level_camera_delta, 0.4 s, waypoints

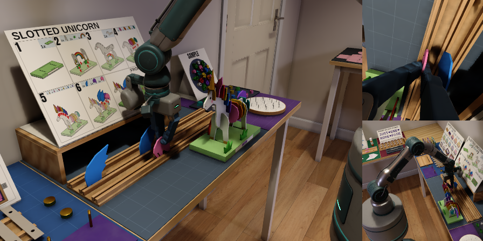R -51 411 763, 6 99 9, -80 0 59, 3. Base. Camera 471, 0 41 91, 100 0 0

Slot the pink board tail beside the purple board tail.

R505434505500500500497 B500500500
